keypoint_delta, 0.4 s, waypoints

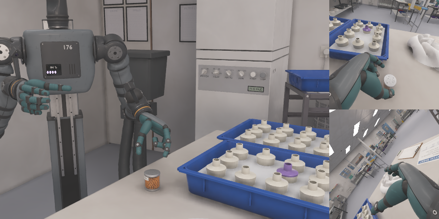R -277 158 862, 98 4 -18, -18 -2 -98, 96, tips 15 -12 123, 21 106 124, 4 106 125, -13 107 122, -28 104 102. L -38 354 947, -17 72 -67, -97 0 25, 44, tips 15 -6 125, 16 -87 126, 7 -44 74, -10 -40 66, -22 -39 60. Camera 1200, 0 23 97, 100 1 0

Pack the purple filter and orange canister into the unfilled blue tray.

R500500500501500500501499500 L497507501505499498496500500t500500500i500500500m500500500r500500499l500500499
